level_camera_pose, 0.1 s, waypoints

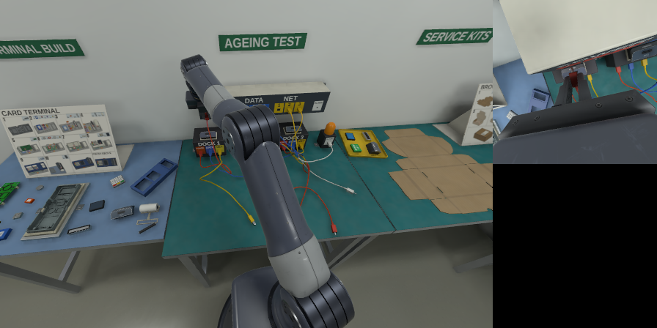R -162 428 668, -3 94 35, 100 0 10, 13. Base. Head -6 47. Camera 654, 0 73 68, 100 0 0
R459607417497594535600500510013 B500500500 E500500

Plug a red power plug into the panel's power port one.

R459607422496594535599500511000 B501500500 E502497
